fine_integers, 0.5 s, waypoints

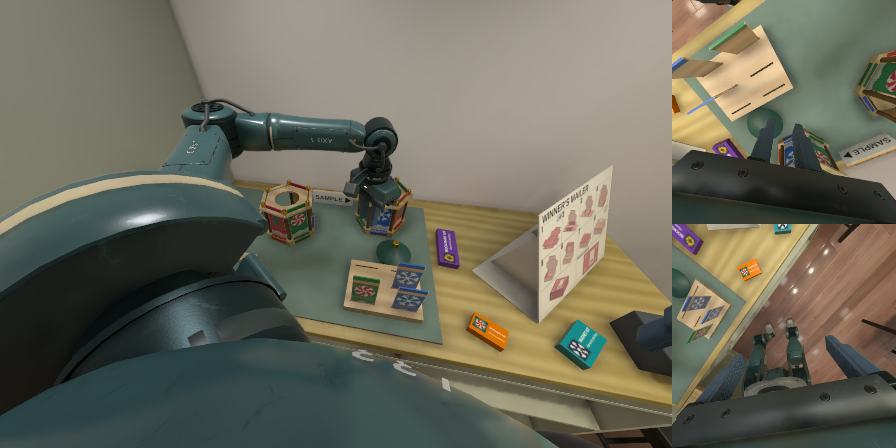R 330 -125 398, 0 0 -100, 0 -100 0, 110. L 433 323 205, 1 1 -100, 8 100 1, 25. Base. Head 48 44. Camera 84 61 593, 48 54 -69, 74 -67 0
32953,-12548,39792,-31413,5,1,11000,43253,32306,20482,1314,31283,115,2464,0,0,0,8384,7662

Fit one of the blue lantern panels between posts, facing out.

32952,-12551,39777,-31410,4,2,11000,43534,20102,19378,12794,28590,1,2464,1,-14,0,8384,7662
